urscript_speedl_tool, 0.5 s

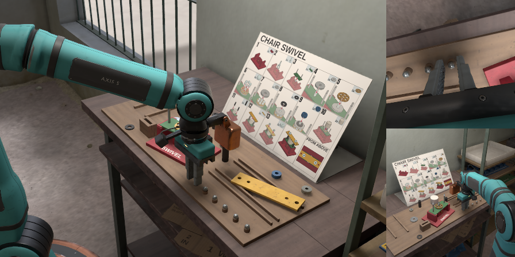R 6 720 948, 0 100 0, -56 0 83, 21. Camera 757, 0 52 86, 100 0 0

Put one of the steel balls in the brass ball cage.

speedl(in_tool([0.000, 0.000, 0.002, 0.00, 0.01, 0.00]), a=5)
rq_move(239)
